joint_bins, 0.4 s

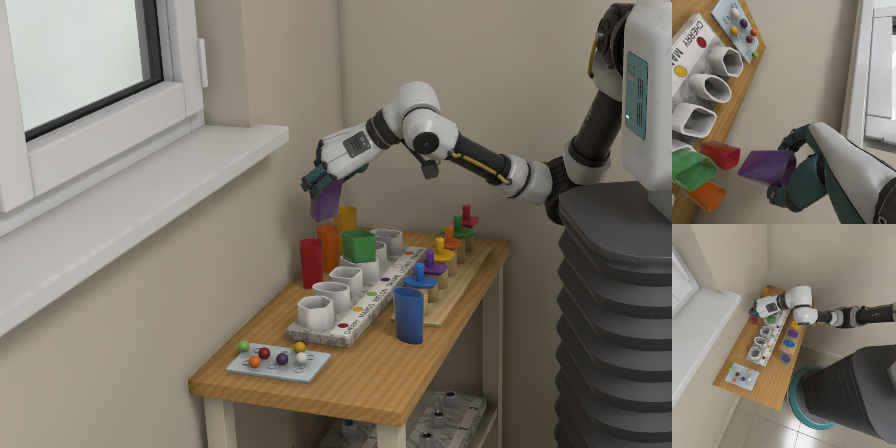R joints 6 27 121 5 -73 -40, 487 -400 212, 37 -68 -64, 84 54 -8, 48, tips 15 14 125, 24 77 126, 6 78 125, -10 42 56, -22 42 51. Torso joints 393. Base. Camera 576 1447 809, -5 -94 -34, -100 7 -5

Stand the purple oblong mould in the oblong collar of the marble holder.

133 123 119 85 110 171 89 128 128 128 128 128 128 128 128 128 128 128 128 128 128 128 128 128 128 128
